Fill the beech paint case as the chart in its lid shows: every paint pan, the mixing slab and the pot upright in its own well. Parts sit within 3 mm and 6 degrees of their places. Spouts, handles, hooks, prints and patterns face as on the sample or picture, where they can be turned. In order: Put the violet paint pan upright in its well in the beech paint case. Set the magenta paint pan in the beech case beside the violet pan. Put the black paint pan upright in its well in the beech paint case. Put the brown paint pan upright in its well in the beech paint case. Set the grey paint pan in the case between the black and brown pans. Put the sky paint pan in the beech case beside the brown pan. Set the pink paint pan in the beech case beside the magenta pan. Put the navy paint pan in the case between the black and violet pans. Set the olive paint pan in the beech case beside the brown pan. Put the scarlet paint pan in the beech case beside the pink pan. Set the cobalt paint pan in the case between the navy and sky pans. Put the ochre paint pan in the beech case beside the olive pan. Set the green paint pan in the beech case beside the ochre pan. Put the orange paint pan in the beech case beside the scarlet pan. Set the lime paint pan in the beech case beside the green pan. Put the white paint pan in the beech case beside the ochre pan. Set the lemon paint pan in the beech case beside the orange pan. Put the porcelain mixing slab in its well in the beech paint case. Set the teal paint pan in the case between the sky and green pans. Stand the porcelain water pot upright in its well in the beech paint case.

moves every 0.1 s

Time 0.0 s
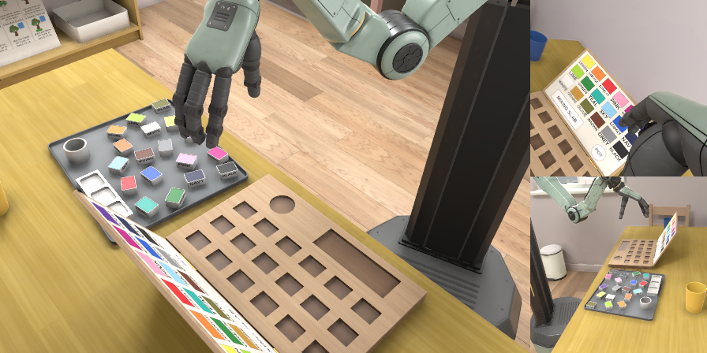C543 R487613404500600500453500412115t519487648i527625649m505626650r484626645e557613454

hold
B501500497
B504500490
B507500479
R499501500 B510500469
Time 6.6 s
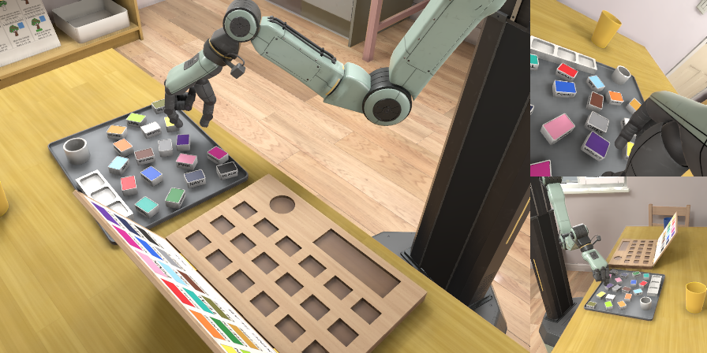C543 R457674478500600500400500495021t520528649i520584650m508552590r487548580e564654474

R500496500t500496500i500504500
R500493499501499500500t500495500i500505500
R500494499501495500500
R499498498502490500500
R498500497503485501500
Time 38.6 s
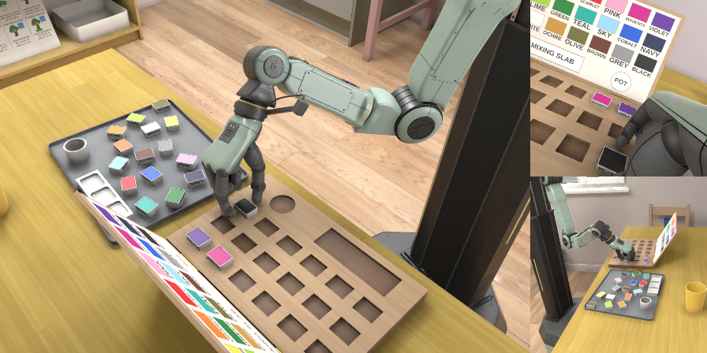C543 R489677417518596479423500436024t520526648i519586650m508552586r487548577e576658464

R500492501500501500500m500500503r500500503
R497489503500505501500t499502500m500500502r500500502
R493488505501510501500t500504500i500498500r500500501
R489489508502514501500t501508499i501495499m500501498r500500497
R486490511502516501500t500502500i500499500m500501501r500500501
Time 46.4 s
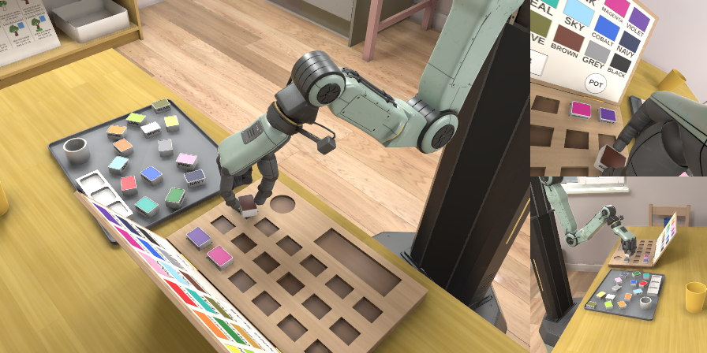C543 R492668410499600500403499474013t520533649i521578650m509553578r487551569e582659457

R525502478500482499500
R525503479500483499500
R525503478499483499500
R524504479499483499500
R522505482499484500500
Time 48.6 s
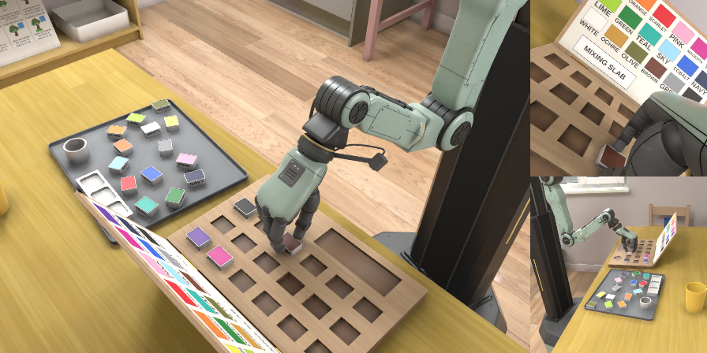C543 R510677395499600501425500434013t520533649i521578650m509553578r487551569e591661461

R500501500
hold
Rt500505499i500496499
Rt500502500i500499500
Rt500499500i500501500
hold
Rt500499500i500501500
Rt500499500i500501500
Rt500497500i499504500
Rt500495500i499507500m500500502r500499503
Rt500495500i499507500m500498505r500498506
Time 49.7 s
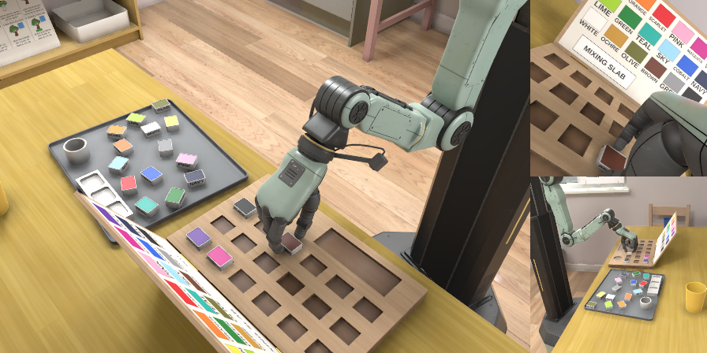C543 R510677395499600501425500434020t520529649i520582650m509553579r487551571e592661461

Rt500495500i499506500m500498506r500499506
R500500500m499499508r500499506
R500496500m499501507r500499505
R498491502500501500500t500501500
R492485508500503500500t500505499i501497499
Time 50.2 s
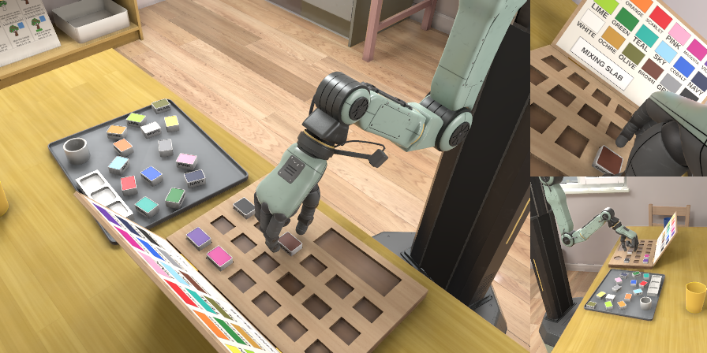C543 R509674395499600501424500435025t520526649i519587650m508552589r487549579e591661460

R485483517500504500500t500508499i501494499m500500498r500500498
R476486526500505500500t500501500i500497500m500500501r500500501
R469490533500507500500t500501500m500500501r499500500
R466494536500508500500t499497501i499502501r500500502
R466497537500507500500t500498500i499500500
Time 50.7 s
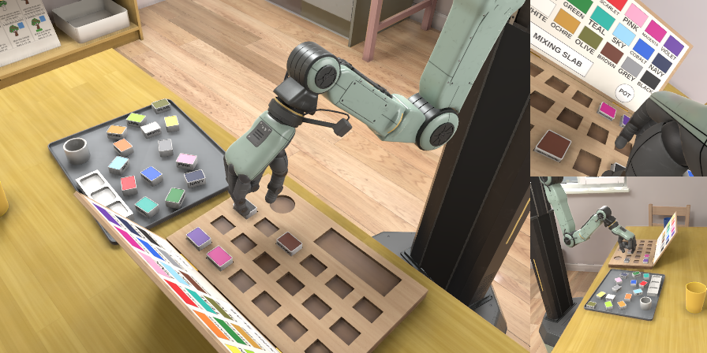C543 R494668412500600500417500445021t520529649i520585650m508552589r486549579e583660460

R466499537501507500500i500499500
R466499537501508500500i500499500
R466500538500508500500
R466501538500507501500
R466500537501507501500
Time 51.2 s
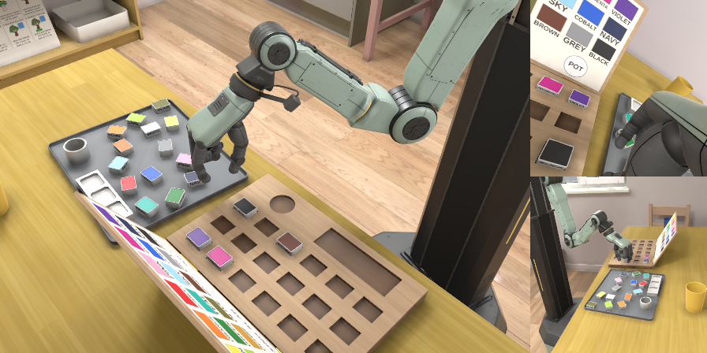C543 R475668432500600500410500456022t520528648i520585650m508552589r487549580e573657462

R466500537501508501500
R466500537501508501500
R466500537500508500500
R466501537500508500500
R466503536501507501500
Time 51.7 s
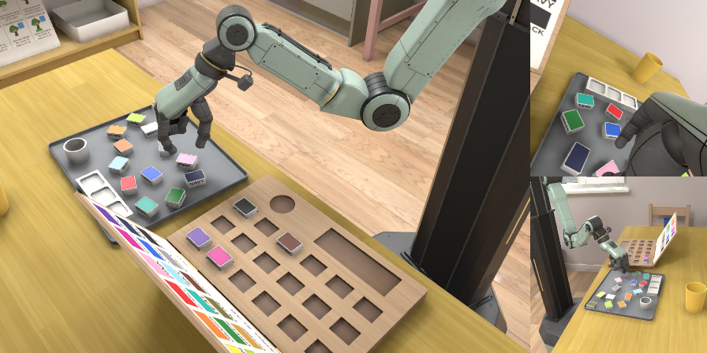C543 R458669451501600500405501469022t520528648i520585650m508552589r487549580e560653467

R468505534501507501500
R471507531500507501500
R478508524500505501500
R485509517501504501500
R492507508
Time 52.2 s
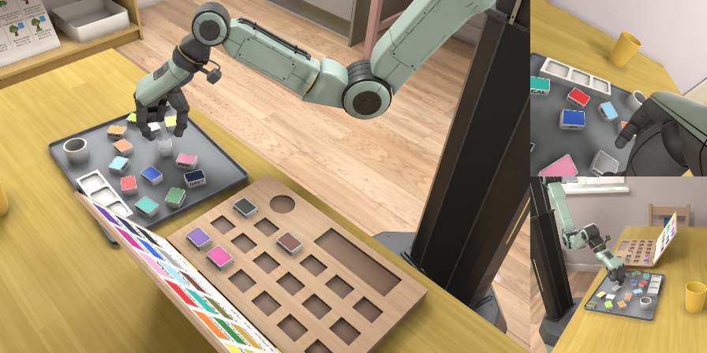C543 R444673467501600500402501480022t520528648i520585650m508552589r487549580e551648472

R497504502
hold
R500501500
hold
hold
R501506500
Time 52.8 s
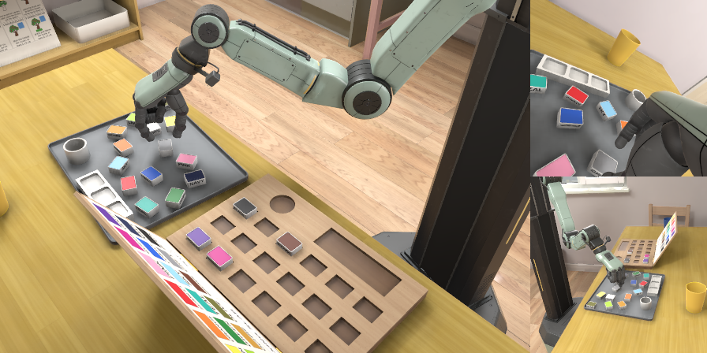C543 R443674467500600500402500480022t520528648i520585650m508552589r487549580e551648472

R501512499500501500500
R501514499
R500511500
R500508500
R500504500
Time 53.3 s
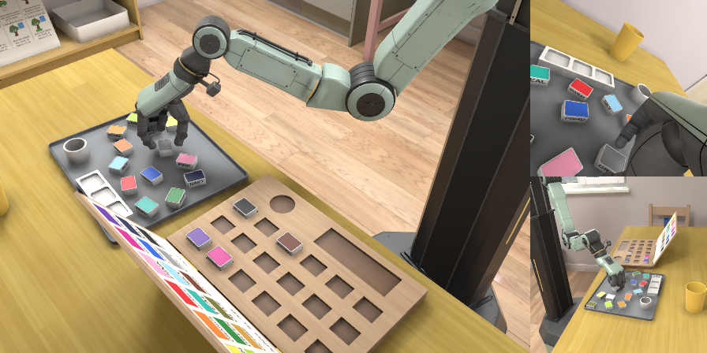C543 R443680467500600500402500481022t520528648i520585650m508552589r487549580e553649471

R500502500
hold
hold
Rt500501500i500497500
Rt500505500i501494500
Rt500508500
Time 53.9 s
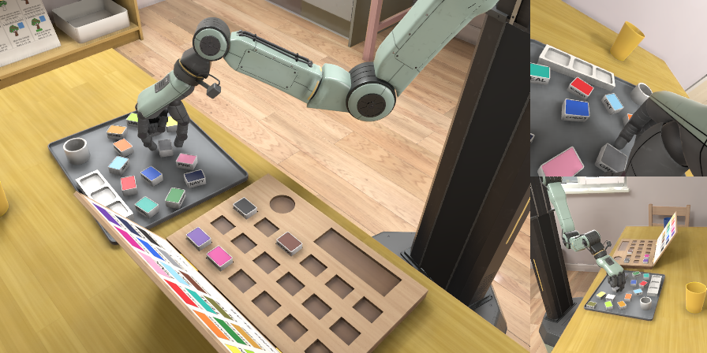C543 R443680467500600500402500481020t520529648i520583650m508552589r487549580e554650471

Rt500504500i501494500
Rt500503500i500495500
Rt500500499i500497499
Rt500505499i500495498m500500498r500500498
Rt501506498i501495498m500500496r500500496
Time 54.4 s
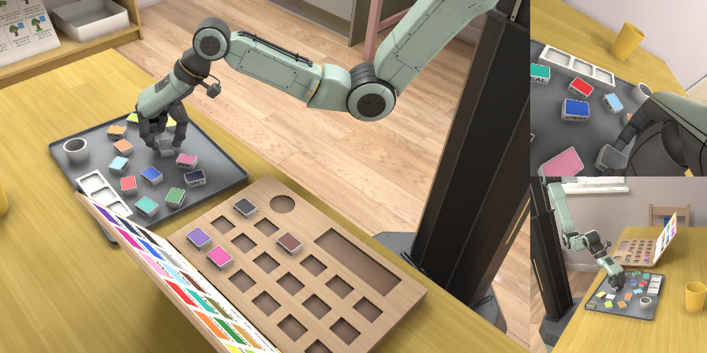C543 R443680467500600500402500481013t520533648i521578650m508552588r487549579e554650471

R500499500t500507499
R500495500m500500496r500500496
R501489499500499500500i500495499m500500496r500500497
R506483494500497500500m500500496r500500497
R512478487500495500500t501505499m500500496r500500497
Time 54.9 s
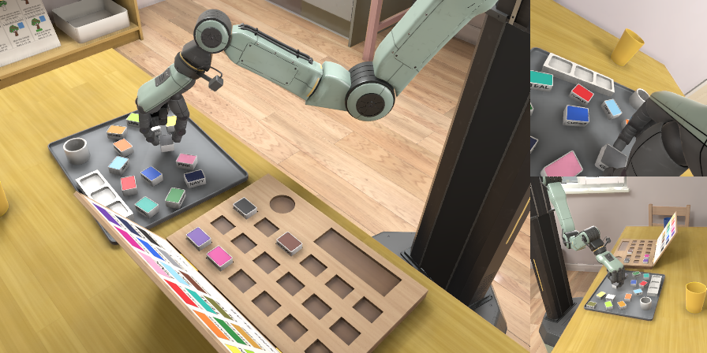C543 R445675465500600500403500478013t519534648i520578650m508553582r487549573e553649471

R521479477500494500500
R528483469500493500500m500500497r500501497
R532490464500492499500
R534495463500491499500
R534499463499491499500m500501499r500501499
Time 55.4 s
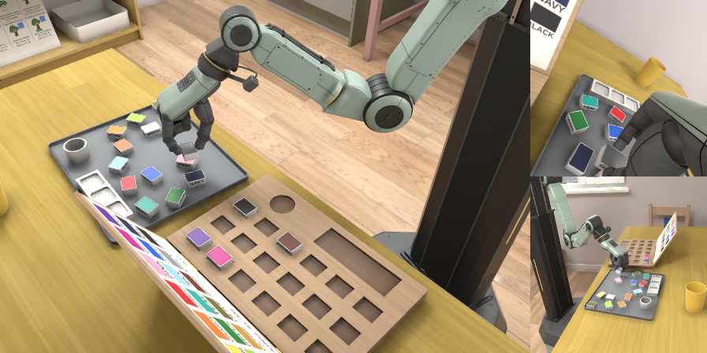C543 R461668448499600501407499464013t520534648i520578650m508553578r487550570e561653467

R534500463499492499500
R535501462500492499500
R534501462500492499500
R534501463499491499500
R534501463499491499500
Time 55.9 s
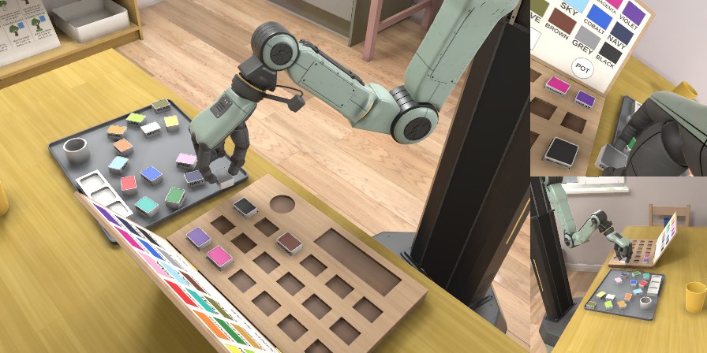C543 R480668427500600500414500449013t520534648i520578650m508553578r487550570e573657462

R534502463499492499500
R533503464500492499500
R532504465500492500500
R529505468499492500500
R522508476499494499500
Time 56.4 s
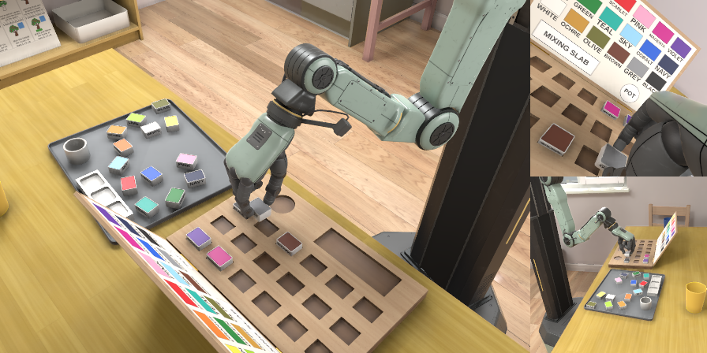C543 R496670410499600501421500438013t520534648i520578650m508553578r487550570e584660460

R514509485499496499500
R507508493
R502505498
hold
hold
R500500500
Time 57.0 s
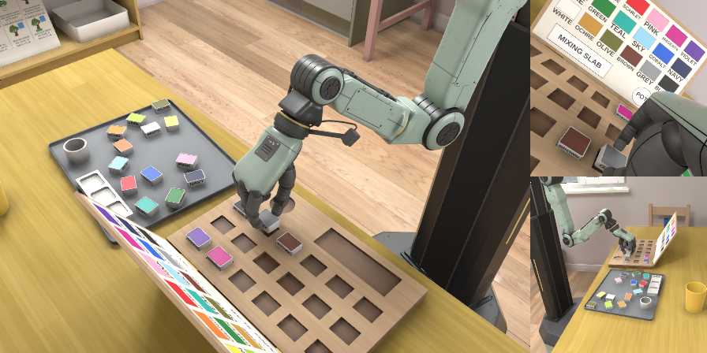C543 R500673406500600500423500436013t520534648i520578650m508553578r487550570e587660461

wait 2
R500502500500498500500
R500504500500497500500
R500505500
R500505500
R500505500
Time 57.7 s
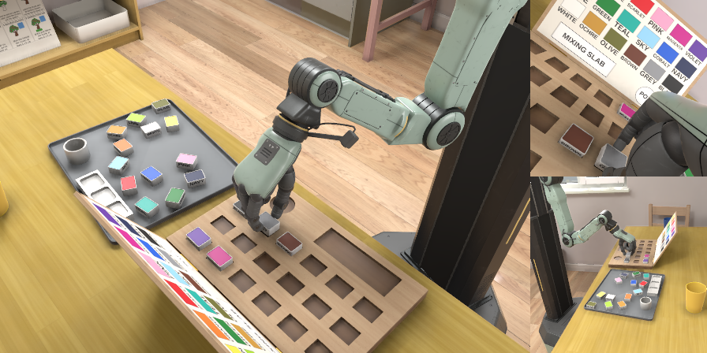C543 R500675406500600500425500434013t520534648i520578650m508553578r487550570e587660461

R500506500
hold
hold
hold
R501495499504500503500
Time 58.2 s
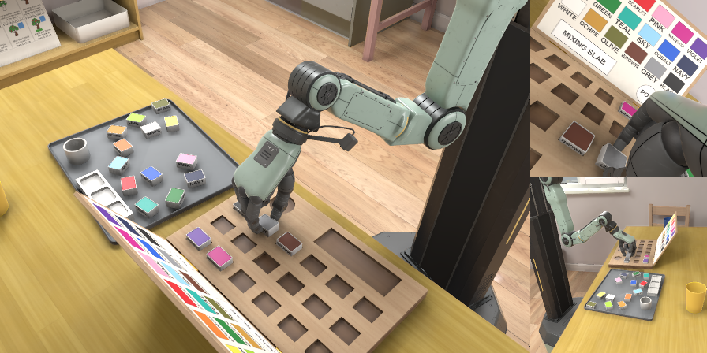C543 R500677406500600500425500434013t519534648i520578650m508553578r487550570e588660462

R501490499507501506500
hold
R501499499
R500503500
R499505500
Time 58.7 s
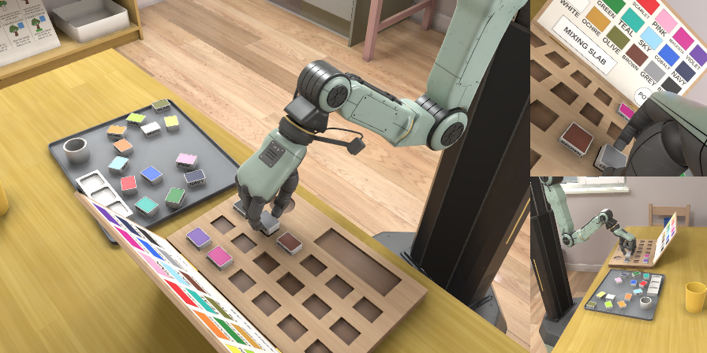C543 R500674406495600506425500434013t520534648i520578650m508553578r487550570e588660461

R500505500
R501505500
R500504500
hold
hold
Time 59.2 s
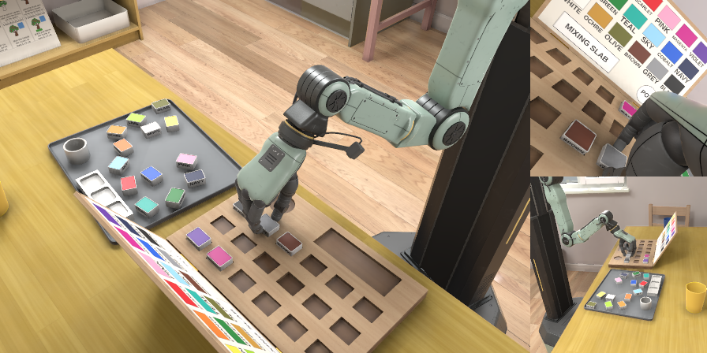C543 R500677406495600506425500434013t520534648i520578650m508553578r487550570e589661461

Rt500504499i501496499
Rt500501500i500499500
Rt500499500i500501500
hold
Rt500499500i500501500
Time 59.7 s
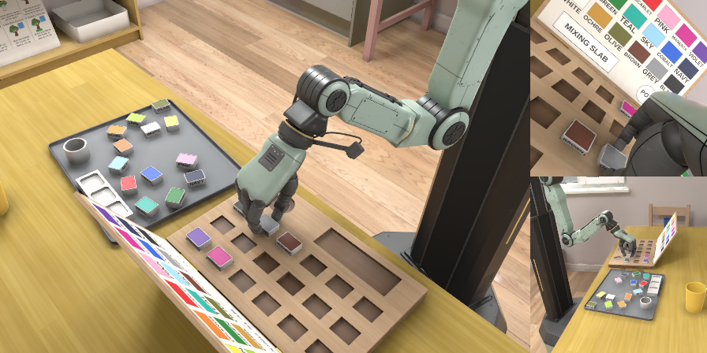C543 R500677406495600506425500434015t520532649i521579650m508553578r487550570e589661461

Rt500499500i499502500
Rt500497500i499504500
Rt500496500i499505500
hold
Rt501497500
R500499500i500502500
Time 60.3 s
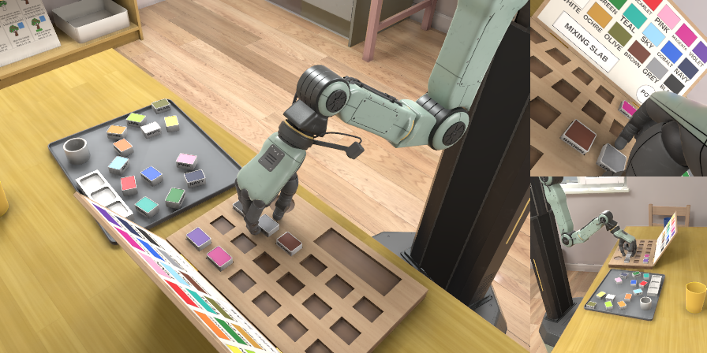C543 R500677406495600506425500434020t519529648i520583650m508553578r487550570e589661461

R500495500
R498490501500501500500t500501500m500499502r500499502
R489486506500505500500i500499500m500499506r500498506
R478484513500510500500i499500500m500499511r500498510
R467486519499514499500t499505499i500496499m500500507r500499506
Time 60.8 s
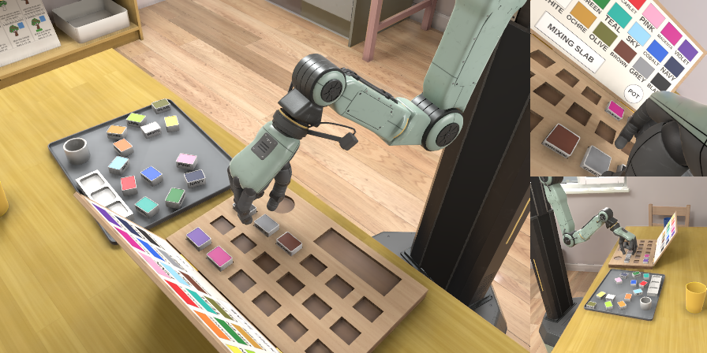C543 R495671408495600506420500440020t520528648i520584650m508552584r487548575e584660459

R459490524499516499500t499499500i500500501m500500506r500500505
R455494526499517500500
R454498527499518500500i500502501
R453499527499518500500
R453499527500518500500
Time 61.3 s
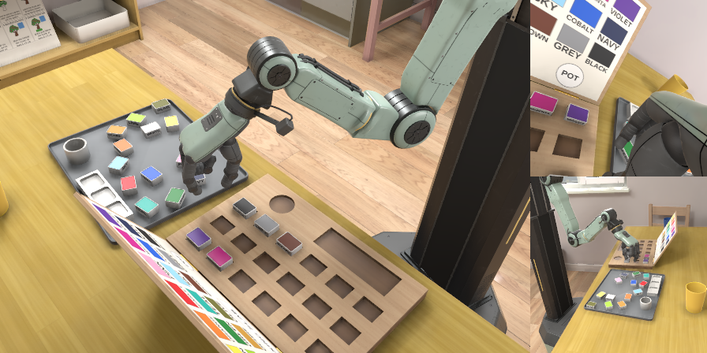C543 R471668422499600504405500469021t519528648i520585650m508552589r487548580e569655457

R454500527500517500500
R454500527499517501500
R454500527499518501500
R454500527499518501500
R453502527499518502500
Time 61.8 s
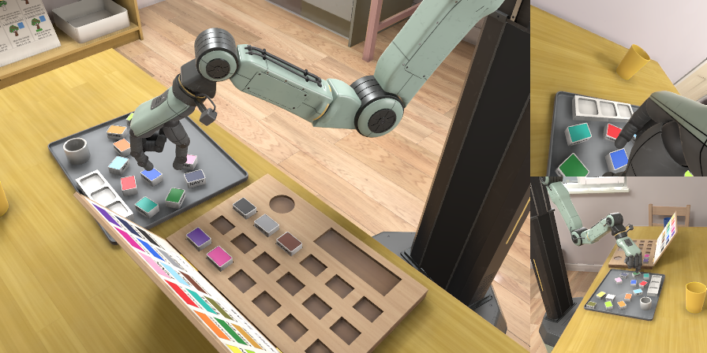C543 R446668437501600502400501502022t519528648i520585650m508552589r487548580e551647457

R454504526500517502500
R457505525500516501500
R461506523499515501500
R469508518499513502500
R479509512500509502500
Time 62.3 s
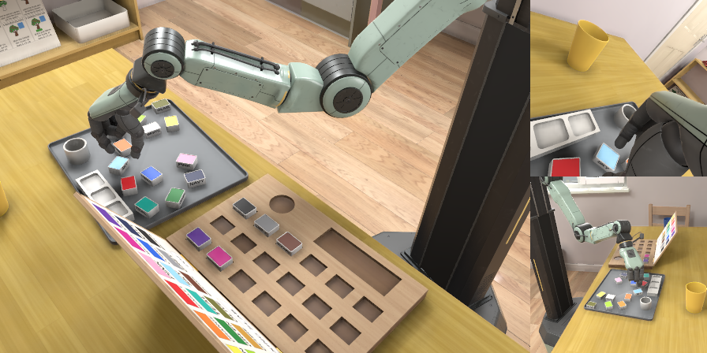C543 R425671449501600500404501529022t519528648i520585650m508552589r487548580e535636458

R489508506501505501500
R496505501500503501500
R499502499
hold
hold
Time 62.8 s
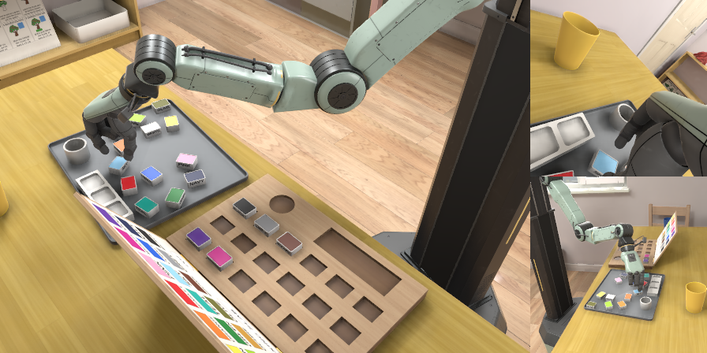C543 R421674452500600500407500536022t519528648i520585650m508552589r487548580e533635458

R500500500
R500501500
R500506500500499500500
R500512500500498500500
R500513500
R500512500
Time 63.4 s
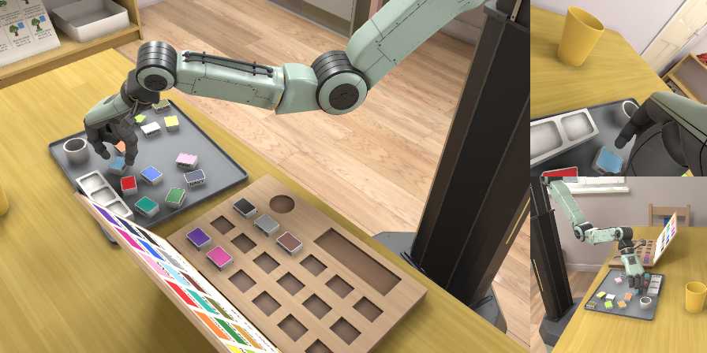C543 R421678452500600500406500535022t519528648i520585650m508552589r487548580e534636458

R500508500
R500505500
hold
hold
Rt500502500i500496499
Rt500505500i500493499
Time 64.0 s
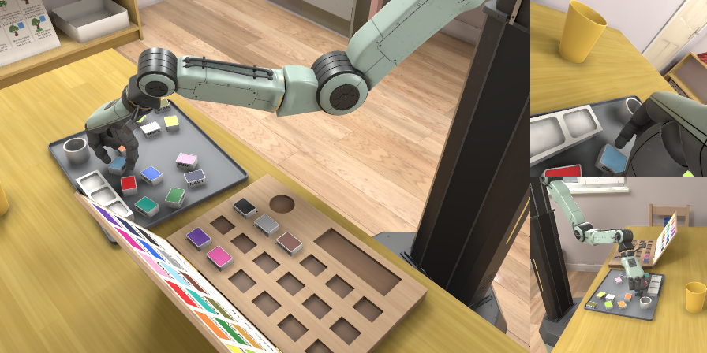C543 R420680452500600500406500535021t519528648i520584650m508552589r487548580e534636458

Ri500494500
Rt500504500
Rt500503500i500496500
Rt500499500i500499500
Rt501503499i501495499m500500499r500500498
Rt501505499i501494499m500500496r500500496
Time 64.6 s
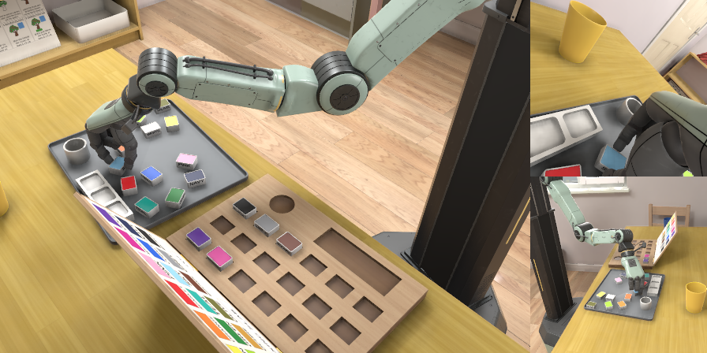C543 R420680452500600500406500535014t519532649i520578650m508552589r487548580e535636458

R501499500t501506499
R501495500500499500500t500507499i500494499m500500496r500500496
R501490499m500500496r500500497
R506483495500496500500i501493498m500500496r500500497
R513478489500492500500m500500496r500500497
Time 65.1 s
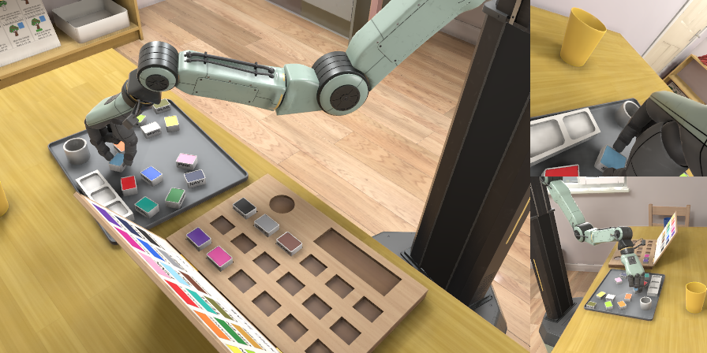C543 R422676451500600500405500532013t519533649i520577650m508552583r487548574e535636458

R523479481500489500500
R531483473500487500500m500500497r500501497
R537490469500486499500
R538495468500486499500t501507499i501494499m500501498
R538499467500486499500r500502499
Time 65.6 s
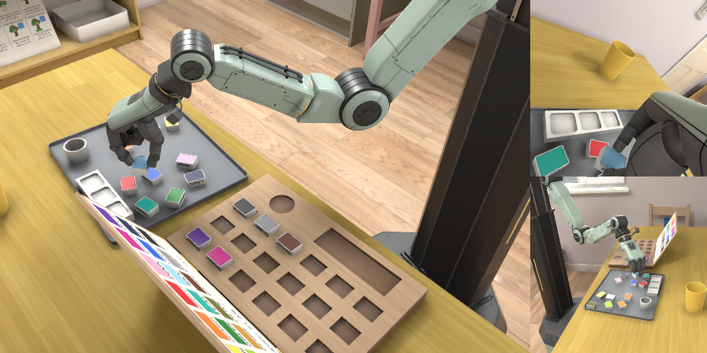C543 R438668437499600500400499508013t519532649i521577650m508552579r487549570e547645456

R538500468500486499500
R538500468500486499500
R538501467500486499500
R538501467500486499500
R538501467499486499500
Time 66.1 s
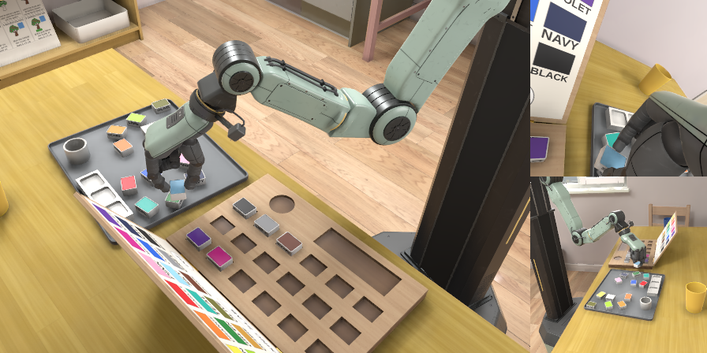C543 R459668419499600501402499482013t519533649i521577650m508553578r487551570e560652454

R538500468499486499500
R538500468500486499500
R538501467500486499500
R538501467499486499500
R538502467499486499500
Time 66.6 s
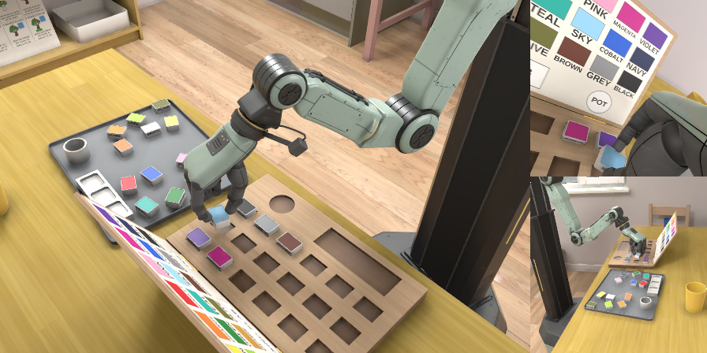C543 R480668402499600500410499457013t519533649i521577650m508553578r487551570e571656452

R538503468500486499500
R535504470500487499500
R532506472499488499500
R525508479499490499500
R516509487500493499500
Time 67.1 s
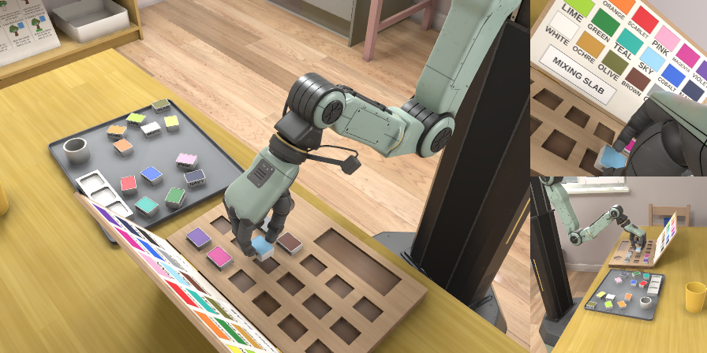C543 R498671387500600500422500438013t519533649i521577650m508553578r487551570e579658452

R508507493
R502505497
R500503500499500500500
hold
hold
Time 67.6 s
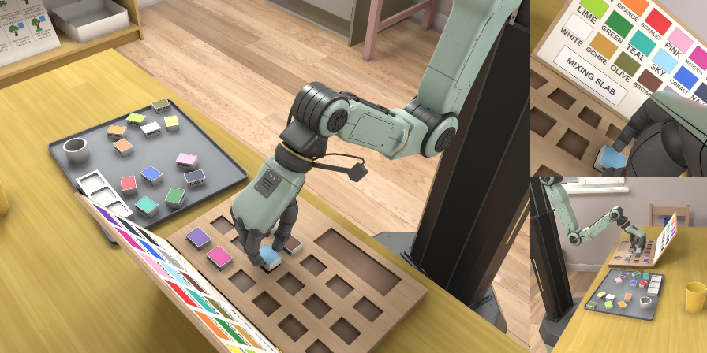C543 R500673385500600500424500435013t519533649i521577650m508553578r487551570e581658453

hold
R498502500500499500500
R497504500500498500500
R498504500
R500504500
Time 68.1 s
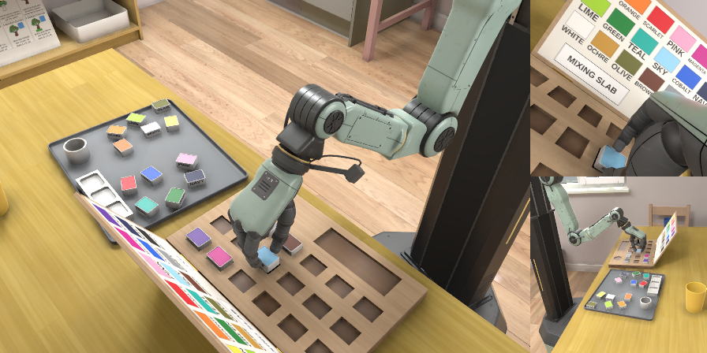C543 R500675385500600500425500434013t519533649i521577650m508553578r487551570e580658453

R500505500
R500506500
R500504500
hold
R500501500
hold
Rt501505499i500495499
Rt500502500i500498500
Rt500499500i500501500
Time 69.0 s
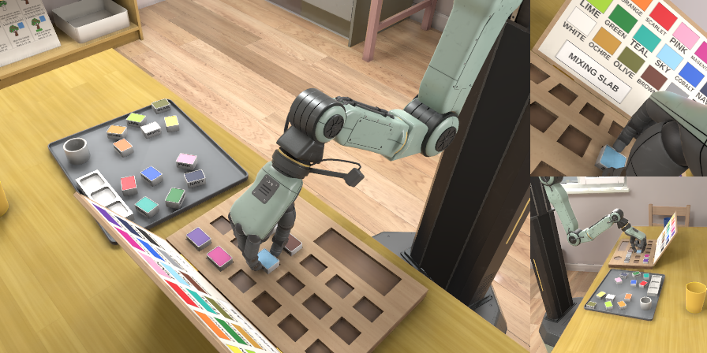C543 R500677385500600500425500434014t519532649i521577651m508553578r487551570e581658453

hold
Rt500499500i500501500
Rt500499500i500501500
Rt500497500i499504500
Rt500494500i499508500m500500502r500499503
Rt500495500i498509500m500498505r500498506
Ri499507499m500497506r500498508
